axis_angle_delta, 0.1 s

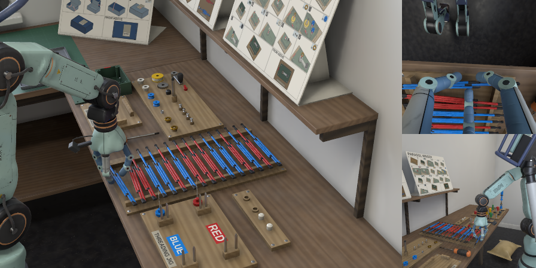R 289 155 24, 1 0 -100, 44 90 1, 32, tips 0 -24 146, 20 12 147, -21 12 147. Base. Camera 73 -1149 952, 29 80 -53, 93 -36 -4

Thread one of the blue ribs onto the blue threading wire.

position: 0.1 -1.6 -0.1; rotation: -0.91 -0.34 -0.23 0.4; gripper: 3.1; thumb: 0.0 0.0 0.0; index: 0.0 0.0 0.0; middle: 0.0 0.0 0.0
